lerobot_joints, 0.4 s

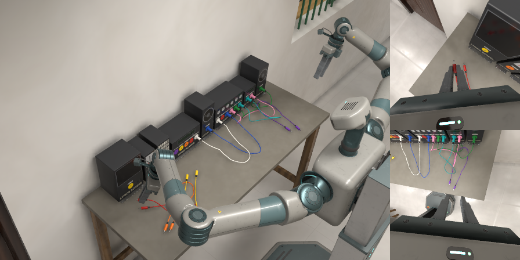R joints 127 81 -92 107 -63 108 -144, 441 -474 314, 10 25 -96, 0 -97 -25, 35. L joints 119 68 -120 103 -101 80 -100, 615 540 129, 26 25 -93, 71 -71 0, 11. Torso joints 627. Base. Camera -281 1228 1580, 48 -54 -69, -73 -68 2
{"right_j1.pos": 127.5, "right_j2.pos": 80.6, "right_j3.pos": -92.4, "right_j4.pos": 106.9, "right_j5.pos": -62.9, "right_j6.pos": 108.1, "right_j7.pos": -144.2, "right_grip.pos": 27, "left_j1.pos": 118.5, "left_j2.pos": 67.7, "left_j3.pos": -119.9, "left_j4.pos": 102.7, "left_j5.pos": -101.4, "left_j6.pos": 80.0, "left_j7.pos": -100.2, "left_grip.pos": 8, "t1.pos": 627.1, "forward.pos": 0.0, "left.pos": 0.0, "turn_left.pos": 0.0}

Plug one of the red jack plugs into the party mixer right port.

{"right_j1.pos": 127.4, "right_j2.pos": 80.7, "right_j3.pos": -92.4, "right_j4.pos": 106.9, "right_j5.pos": -62.9, "right_j6.pos": 108.0, "right_j7.pos": -144.2, "right_grip.pos": 27, "left_j1.pos": 130.8, "left_j2.pos": 64.8, "left_j3.pos": -114.1, "left_j4.pos": 105.1, "left_j5.pos": -94.4, "left_j6.pos": 92.9, "left_j7.pos": -104.2, "left_grip.pos": 0, "t1.pos": 627.4, "forward.pos": 0.1, "left.pos": 0.0, "turn_left.pos": 0.0}
